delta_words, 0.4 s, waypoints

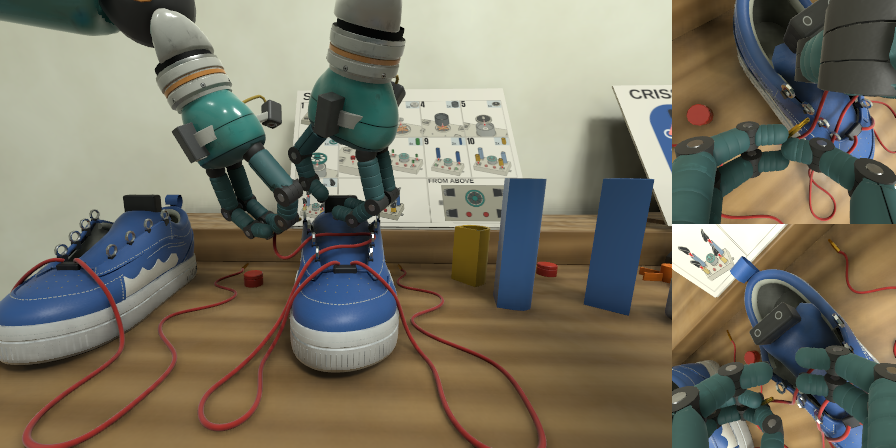R -5 40 341, -17 84 51, 78 43 -44, 18, tips 0 -18 130, 12 17 131, -12 17 130. L -63 66 317, 41 90 17, 72 -20 -67, 0, tips 0 7 130, 12 -5 131, -12 -3 130. Base. Head 0 10. Camera 157, 0 17 98, 100 0 0

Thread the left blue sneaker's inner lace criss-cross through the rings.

R left 1 ccw 1 tipleft 1 open 1t500500500i500500500m500500500 L right 2 down 5 away 3 tipnear 3 ccw 3 tipleft 7t500498499i500503498m500502499 B500500500 E501500
